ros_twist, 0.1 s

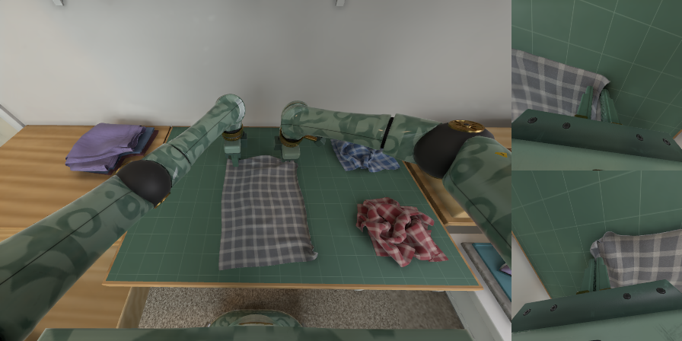R 611 -99 830, 27 2 -96, -96 -5 -27, 2. L 607 73 813, -2 0 -100, 100 5 -2, 15. Base. Head 0 52. Camera 158 0 1325, 62 0 -78, 0 -100 0

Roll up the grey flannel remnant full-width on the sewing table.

right_twist: {linear: {x: 0.000, y: 0.000, z: 0.000}, angular: {x: 0.00, y: 0.00, z: 0.00}}
right_gripper: {position: 0.004}
left_twist: {linear: {x: -0.007, y: -0.002, z: 0.001}, angular: {x: 0.01, y: -0.02, z: -0.01}}
left_gripper: {position: 0.011}
cmd_vel: {linear: {x: 0.000, y: 0.000}, angular: {z: 0.00}}
head: {pan: 0.00, tilt: 0.00}
